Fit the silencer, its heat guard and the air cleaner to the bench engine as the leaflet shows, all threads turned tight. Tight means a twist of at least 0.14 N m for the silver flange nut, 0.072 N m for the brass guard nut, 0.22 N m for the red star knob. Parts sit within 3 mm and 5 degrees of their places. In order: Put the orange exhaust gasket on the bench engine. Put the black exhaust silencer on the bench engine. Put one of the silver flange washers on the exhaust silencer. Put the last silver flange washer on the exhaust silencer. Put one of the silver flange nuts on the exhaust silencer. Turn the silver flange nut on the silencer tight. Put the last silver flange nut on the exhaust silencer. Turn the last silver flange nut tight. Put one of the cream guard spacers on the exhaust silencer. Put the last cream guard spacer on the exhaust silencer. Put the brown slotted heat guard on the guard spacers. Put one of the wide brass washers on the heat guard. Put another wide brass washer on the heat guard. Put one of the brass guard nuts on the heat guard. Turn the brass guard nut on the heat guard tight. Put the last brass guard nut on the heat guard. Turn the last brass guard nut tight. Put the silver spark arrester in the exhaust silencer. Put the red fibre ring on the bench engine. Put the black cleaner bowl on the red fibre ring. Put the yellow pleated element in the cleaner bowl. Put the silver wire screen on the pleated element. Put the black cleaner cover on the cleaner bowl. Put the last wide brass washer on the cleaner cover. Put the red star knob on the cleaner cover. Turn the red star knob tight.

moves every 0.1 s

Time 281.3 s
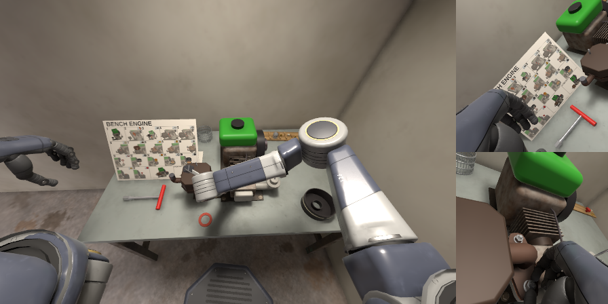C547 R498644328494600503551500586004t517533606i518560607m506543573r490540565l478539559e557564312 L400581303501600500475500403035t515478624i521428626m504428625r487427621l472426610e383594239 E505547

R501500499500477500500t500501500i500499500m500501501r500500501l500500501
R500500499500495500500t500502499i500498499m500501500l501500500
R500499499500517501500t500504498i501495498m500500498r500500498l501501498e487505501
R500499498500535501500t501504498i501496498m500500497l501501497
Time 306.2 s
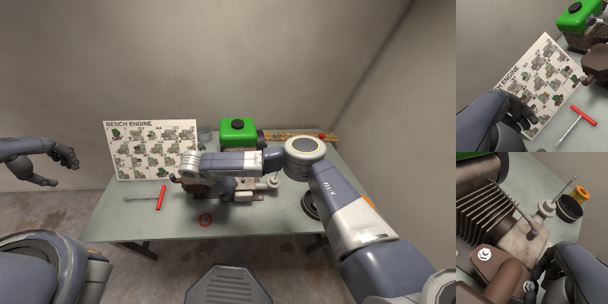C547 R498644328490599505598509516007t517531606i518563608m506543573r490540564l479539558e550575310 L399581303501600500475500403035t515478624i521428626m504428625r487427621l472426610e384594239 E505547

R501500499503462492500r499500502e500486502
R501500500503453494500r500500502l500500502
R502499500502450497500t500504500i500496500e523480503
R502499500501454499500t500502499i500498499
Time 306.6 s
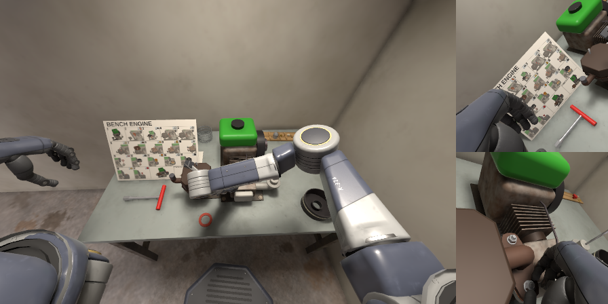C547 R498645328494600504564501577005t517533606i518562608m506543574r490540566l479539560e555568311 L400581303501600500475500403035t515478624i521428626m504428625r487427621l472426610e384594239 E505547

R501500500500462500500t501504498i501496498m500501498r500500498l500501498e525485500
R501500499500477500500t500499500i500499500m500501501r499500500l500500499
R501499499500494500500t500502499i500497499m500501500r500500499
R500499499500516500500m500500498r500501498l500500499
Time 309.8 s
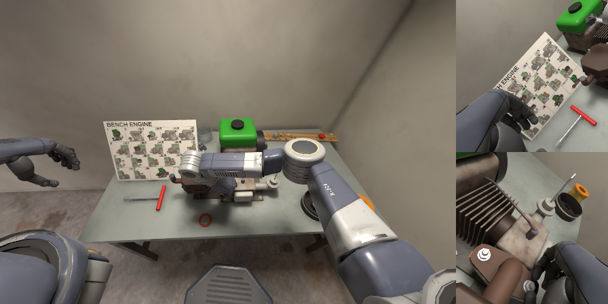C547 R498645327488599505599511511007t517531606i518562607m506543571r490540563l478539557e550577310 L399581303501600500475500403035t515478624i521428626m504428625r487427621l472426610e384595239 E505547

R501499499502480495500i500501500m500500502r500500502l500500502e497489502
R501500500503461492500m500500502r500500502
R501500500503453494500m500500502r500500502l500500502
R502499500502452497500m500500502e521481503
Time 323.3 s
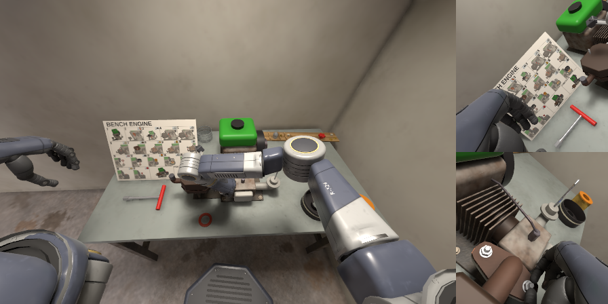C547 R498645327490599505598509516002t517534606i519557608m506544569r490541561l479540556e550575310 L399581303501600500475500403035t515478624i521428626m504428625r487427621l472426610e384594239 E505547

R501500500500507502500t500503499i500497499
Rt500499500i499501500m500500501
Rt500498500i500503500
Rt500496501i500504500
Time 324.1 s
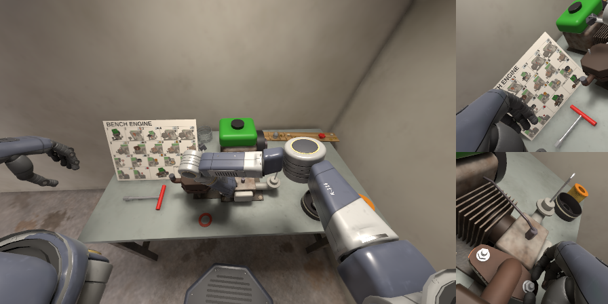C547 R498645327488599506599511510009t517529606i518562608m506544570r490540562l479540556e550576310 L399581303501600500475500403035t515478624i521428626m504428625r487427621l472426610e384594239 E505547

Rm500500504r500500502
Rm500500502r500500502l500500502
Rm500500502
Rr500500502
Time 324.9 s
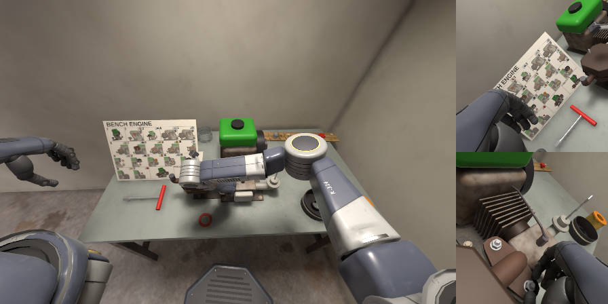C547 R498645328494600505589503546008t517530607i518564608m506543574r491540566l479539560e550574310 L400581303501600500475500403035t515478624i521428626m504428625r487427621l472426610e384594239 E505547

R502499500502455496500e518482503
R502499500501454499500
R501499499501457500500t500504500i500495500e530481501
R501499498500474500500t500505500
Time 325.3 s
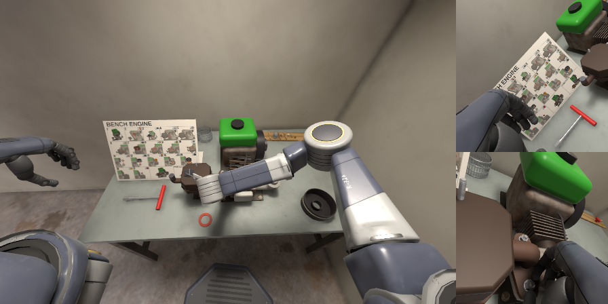C547 R498645328494600502543500590006t517532607i518561608m506543574r491540566l479539560e560565311 L399581303501600500475500403035t515478624i521428626m504428625r487427621l472426610e384594239 E505547

R501499499500492500500i500494500
Ri500497500
Rt500498500i500499499
Rt501508495i502489493m500500498r500500498l500501498
Rt503518488i505480486m500500497r500500497l500500497
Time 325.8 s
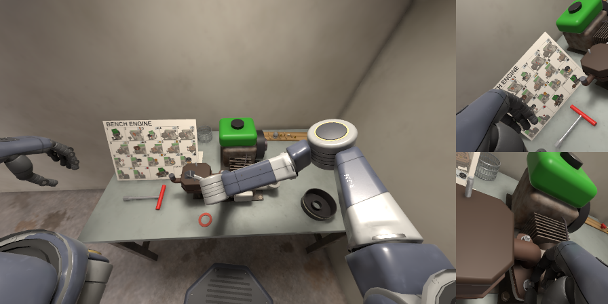C547 R498644328494600502541500591001t517535606i518559608m506543574r491540566l479539560e562564311 L399581303501600500475500403035t515478624i521428626m504428625r487427621l472426610e384594239 E505547

Rt504525482i506475480m500500497
Rm500500497r500500497l501500497
R500500499500505500500t503523485i505476483m500500497r499500497
R500500499500510500500t503521486i505477484m500500497l501501497
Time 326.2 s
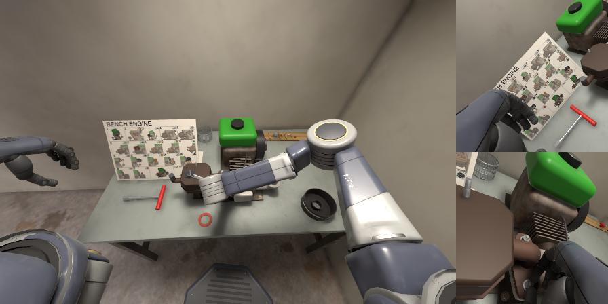C547 R498644328494600502543500590000t518536606i518559608m506543570r490540562l479539556e561565311 L399581303501600500475500403035t515478624i521428626m504428625r487427621l472426610e383594239 E505547

R500500499500512500500t502518488i504479486m500500497r500500497
R500501499500512500500t503521485i505477483m500500497l500500498
R500501499500512500500t504524483i506475480m500500497r500501497l500500498e489504500
R500501499500512501500t504526480i506474477m500500497l500500498
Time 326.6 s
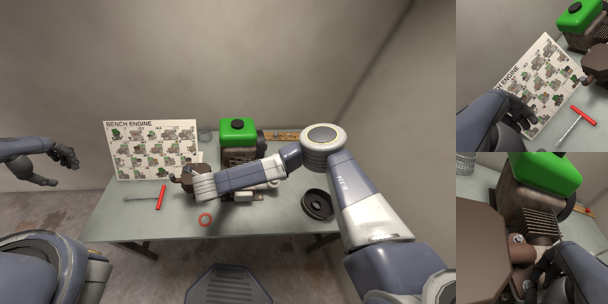C547 R498644328495600504559500581000t517535606i518558609m506543566r490540559l479540553e557567311 L399581303501600500475500403035t515478624i521428626m504428625r487427621l472426610e384594239 E505547

R500501499500512500500r500501498l500501498
R500501499500513500500i507474478m500501498
R500501499500513500500r500501499l500501499
R501501499500512500500
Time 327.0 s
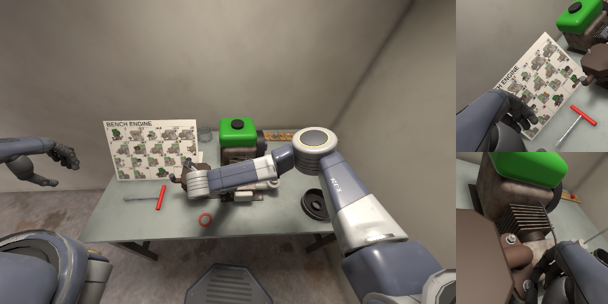C547 R498645328495600505573500569001t516536606i518558609m506544563r491541557l479541551e554570311 L399581303501600500475500403035t515478624i521428626m504428625r487427621l472426610e384594239 E505547

R501501499500512500500e491504499
R501501499499512500500m500501499r499501499l500501500
R501501499499512501500
R501501499500512501500t504520486i505478484
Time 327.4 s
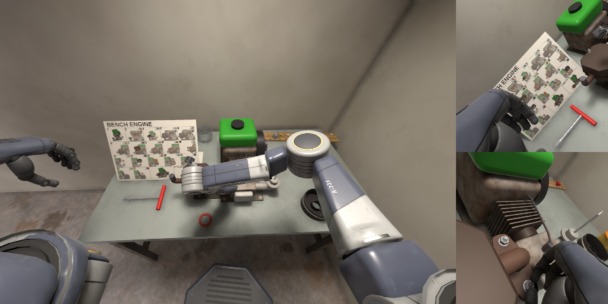C547 R498645328496600505583501556001t516536606i518558609m506545563r490542556l478541551e551572311 L399581303501600500475500403035t515478624i521428626m504428625r487427621l472426610e384595239 E505547

R501501499500508500500t502508496i502492496m500499500r501500500
Rt500499500i500501500m500499501l500499500
Rt500498500i499502500
Rt500496500i499504500
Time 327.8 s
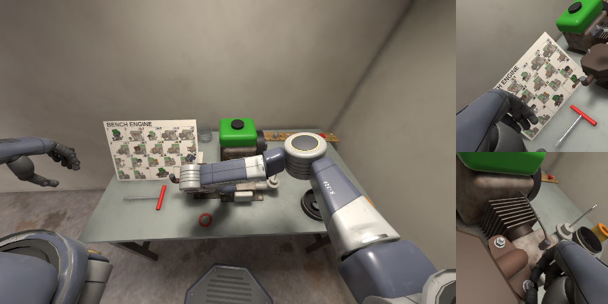C547 R498645328496600505587501549002t516535606i518559609m506544563r491542556l478541551e550573311 L399581303501600500475500403035t515478624i521428626m504428625r487427621l472426610e384595239 E505547

Rt500495501i499505500
Rt501496500m500499505r499498504l501499504
Rt501498500i500502499m500499507r499499504l501499503
Rm500499507r499499507l501499506
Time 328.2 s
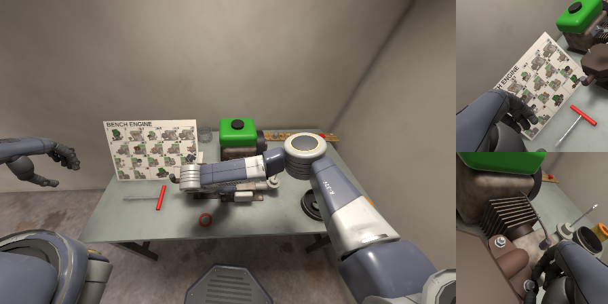C547 R498645328496600505587501549008t517530606i518564609m506543567r490541559l479540554e550573310 L399581303501600500475500403035t515478624i521428626m504428625r487427621l472426610e384595239 E505547

Rm500500506r500499505
Rr500499505l500499504
Rm500501503r500500502l500500502
Rr500500502l500500502
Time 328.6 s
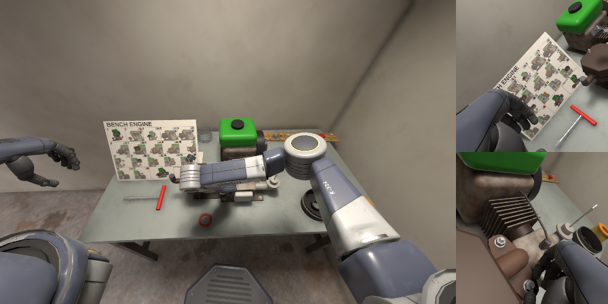C547 R498645328496600505587501549009t517530606i518564608m506543573r490540565l478539559e550573310 L399581303501600500475500403035t515478624i521428626m504428625r487427621l472426610e384595239 E505547

R501499499500499500500
R501499499500494500500
R501499499501490500500t500504500i500496500
R501499499501493500500t500505500i500495500e502494501
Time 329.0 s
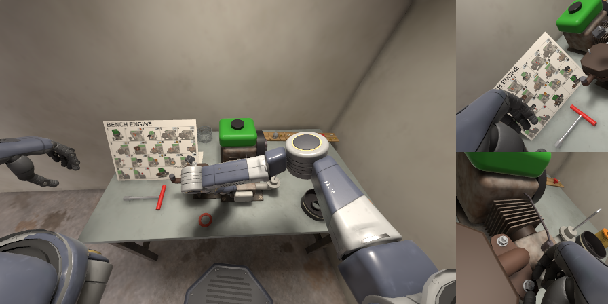C547 R498645327496600505583500556008t517531606i518563608m506544574r490540566l478539560e551573311 L399581303501600500475500403035t515478624i521428626m504428625r487427621l472426610e384595239 E505547

hold
Ri501495500
Rt501497500i501495500
Rt500497499i500499499
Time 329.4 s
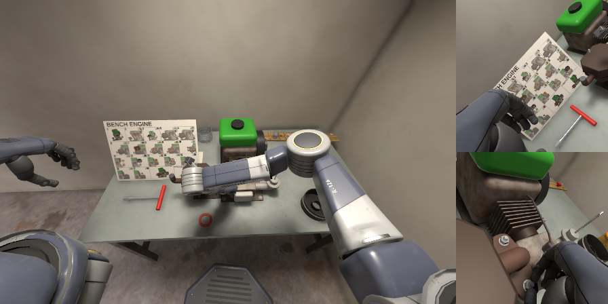C547 R498645328496600505582500557002t517534607i518558609m506544574r490540566l478539560e551571311 L399581303501600500475500403035t515478624i521428626m504428625r487427621l472426610e384594239 E505547

R501500499500501500500t501502498i501497497m500500499r500500499l500500499
R500500499500506500500t500505498i500496497m500500498r500500498l500500498
R500500499499511501500t500504499
R500500499499513502500m500500498
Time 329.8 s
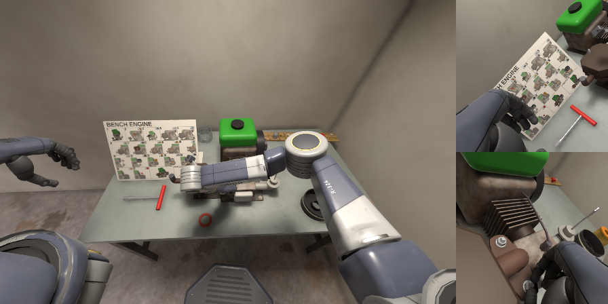C547 R498645328496600505587501550002t517534605i518558607m507544572r490540564l478539558e550573311 L399581303501600500475500403035t515478624i521428626m504428625r487427621l472426610e384594239 E505547

R501500499499513503500t501504499i501495498r500501499l501500499
R501500499499513503500i501494497r500501499
R501500499499513503500t501505498i501493497m500500499r500501498
R501500499499513503500e497501500
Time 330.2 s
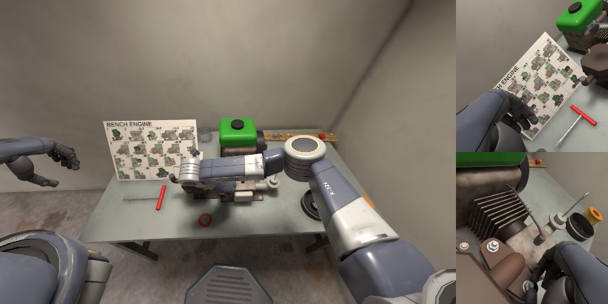C547 R498645328492600505595506531002t517534606i518558608m507544571r490541563l479539557e550575310 L399581303501600500475500403035t515478624i521428626m504428625r487427621l472426610e384594239 E505547

R501500499499513503500t502507497i502492497m500500499l500500499
R501500499499513503500
R501500499500512503500t501506497i501494497
R500500499500508502500t501502499i500498499
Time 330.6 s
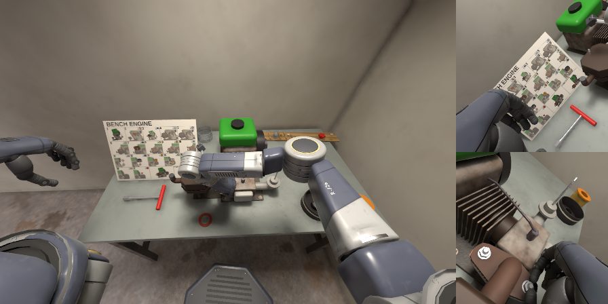C547 R498644327489599505599510512002t517534607i519557608m507544570r490541562l479539556e550576310 L399581303501600500475500403035t515478624i521428626m504428625r487427621l472426610e384594239 E505547

Rt500499500i499501500l500500501
Rt500498500i499502500
R501500499t500496500i499504500
Rt500497500
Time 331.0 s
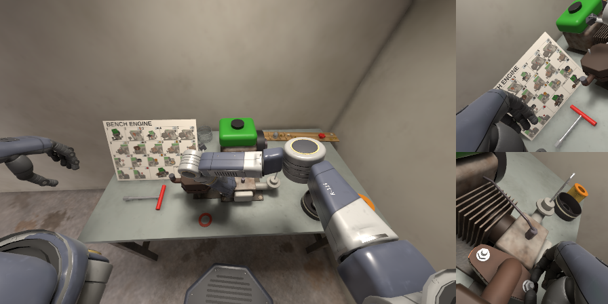C547 R498644327488599505599511510005t517532607i518559608m507544570r490541562l479539557e550576310 L399581303501600500475500403035t515478624i521428626m504428625r487427621l472426610e384594239 E505547

Ri499504500m500500501r500500501
Rm500500502r500500502l500500501
Rl500500502
Rt501501500m500500502r500500502
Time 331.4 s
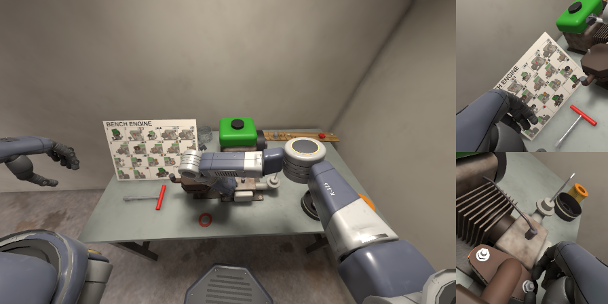C547 R498644327488599505599511510009t517530607i518563608m507544572r490541564l478539559e550576310 L399581303501600500475500403035t515478624i521428626m504428625r487427621l472426610e384594239 E505547

Rm500500502
Rr500499501
Rr500499501
R501500499500497499500
R501500500502480495500r500500501
R500500500503461492500e500486502
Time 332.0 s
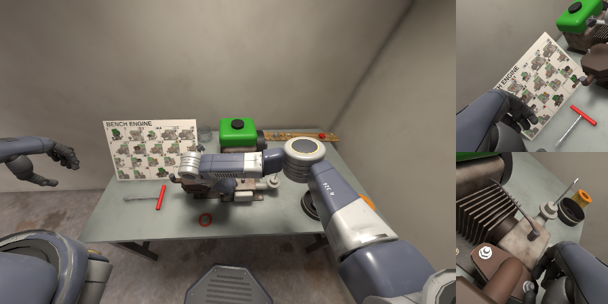C547 R498645327491599505597507523008t517531607i518563608m507544574r490540566l478539559e550575310 L399581303501600500475500403035t515478624i521428626m504428625r487427621l472426610e384594239 E505547

R500499500503453494500
R501499500502452497500e520481503
R502500500501452499500
R502499500500456500500t500504500i501496500e532479501
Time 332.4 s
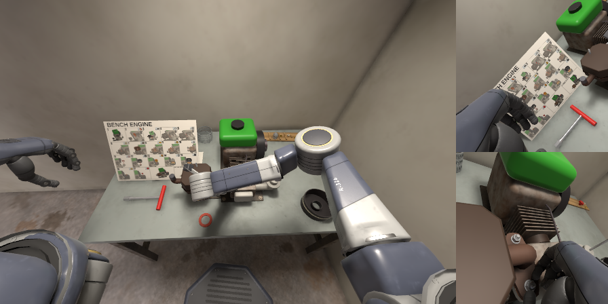C547 R498646328495600504564501577008t518531607i518563608m507544574r490540566l478539559e558568311 L400582303501600500475500403035t515478624i521428626m504428625r487427621l472426610e384595239 E505547

R502499499500473500500t500505500i501495500
R501499499500491500500i501495500
R499499499i501495500
Rt500497500i501494500
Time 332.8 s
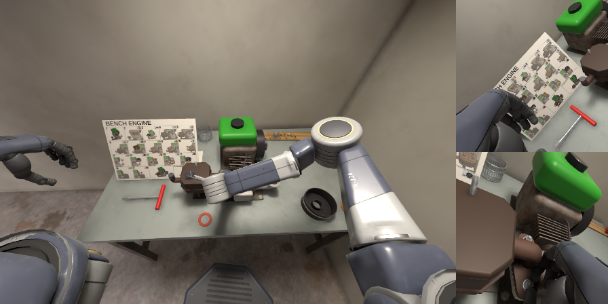C547 R498644328494600501535501594002t517535607i518560609m507544574r490540566l478539559e563563311 L399580303501600500475500403035t515478624i521428626m504428625r487427621l472426610e383593239 E505547

Rt500497499i500498499
Rt501509494i502489493m500500499r500500498l501500499
Rt503521487i505481485m500500497r500500497l501500497
Rt504526482i506476479
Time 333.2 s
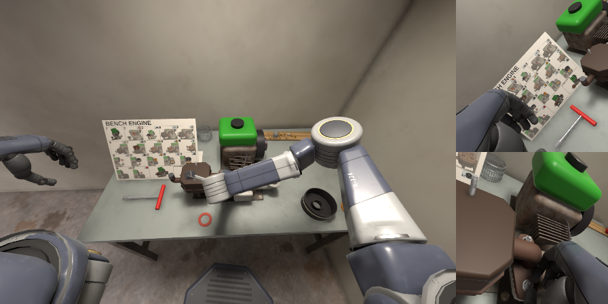C547 R498644328494600501535501594001t518535606i518558608m507544573r490540565l479539558e563563311 L399580303501600500475500403035t515478624i521428626m504428625r487427621l472426610e383593239 E505547

Rm500500497r500500497
Rt504526482i507474479m500500497r500500497l500500498
R499500499500505500500m500500497l501501498
R499500499500510500500t504526481i507473478m500500497r500500497l501501498
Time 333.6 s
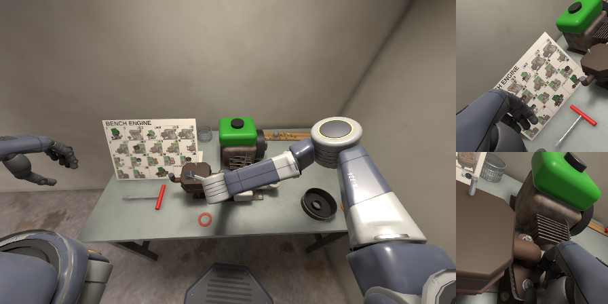C547 R498643328494600502537501593000t518536606i518559609m507544569r490540561l479540555e563563311 L399580303501600500475500403035t515478624i521428626m504428625r487427621l472426610e383593239 E505547

R499501499500513501500m500500497r500500497l500501498
R499501499500513501500
R499501499500513500500m500500497r500501497l500500498
R499501499500513500500
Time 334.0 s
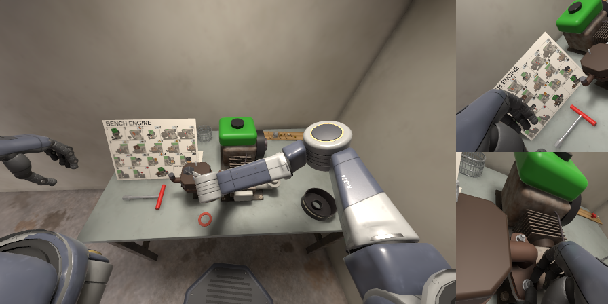C547 R498643328494600503553500585000t518536606i518559609m507544566r491540558l479541553e559566312 L399580303501600500475500403035t515478624i521428626m504428625r487427621l472426610e383593239 E505547

R499501500500513500500i507473477m500501497l500501498e490503500
R499501500500513500500
R500501500500513500500r499501499
R500501500500513501500
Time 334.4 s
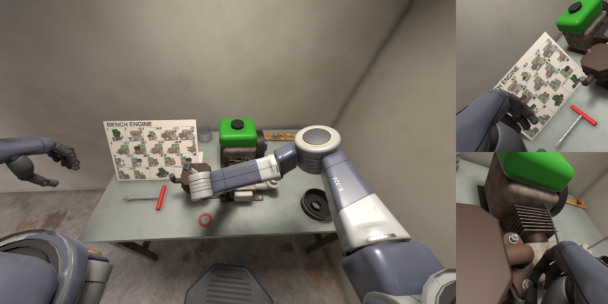C547 R498645328495600504565500576001t517536606i518559609m507545563r491541557l478541551e555569312 L399581303501600500475500403035t515478624i521428626m504428625r487427621l472426610e384595239 E505547

R500501500500514501500
R500501500500514500500
R500501500500513500500
R500501500500512500500t503520487i505478484r500501500e490504499
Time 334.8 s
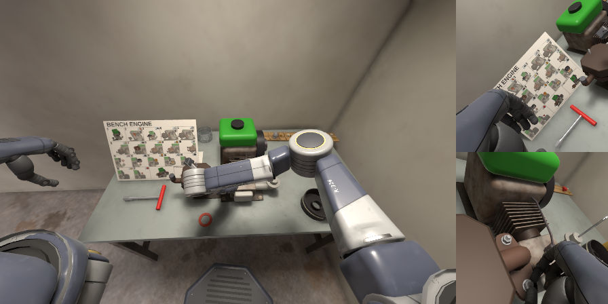C547 R498645328495600505579500561001t517536606i518559609m507545563r490542556l478542551e552572311 L399581303501600500475500403035t515478624i521428626m504428625r487427621l472426610e384594239 E505547

R500501500500508500500t501507496i501491496
R501501500500504500500t501499500i500501500r500499500
Rt501498500i500502500r500499500
Rt501496501i500504500
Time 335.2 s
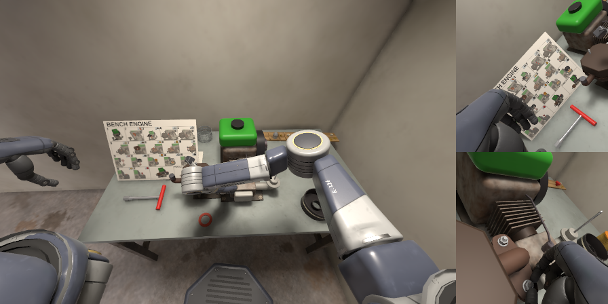C547 R498645328496600505583500556003t516534606i518559609m507545563r490541556l478542551e551572311 L399581303501600500475500403035t515478624i521428626m504428625r487427621l472426610e384594239 E505547

Rt501495501i500505500
Rt501495501m500499505r500499504l500500503
Rt501498500i500502499m500499506l500499503
Rt500500499m500500506r500499507l501498506
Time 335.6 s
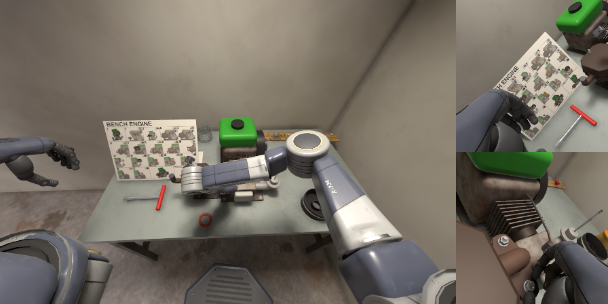C547 R498645328496600505583500555010t517529607i518564609m507544566r490540559l478541553e551572311 L399581303501600500475500403035t515478624i521428626m504428625r487427621l472426610e384594239 E505547

Ri500499499m499500506l500499503
Rm499500505r500500504l500500503
Rm500499504r500500502l500500502
Rm500500502r500500502
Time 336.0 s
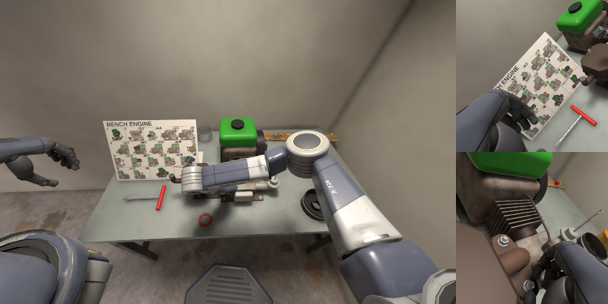C547 R498645328496600505583500555009t517530606i518564608m506544572r490540564l478540557e551572311 L399581303501600500475500403035t515478624i521428626m504428625r487427621l472426610e384594239 E505547

R501499499500498500500
R501499499500484500500m500500501l500500501
R501499500500472500500t500504500i500496500r500500501l501499501e517488502
R502500499500480500500t500505500i500495500
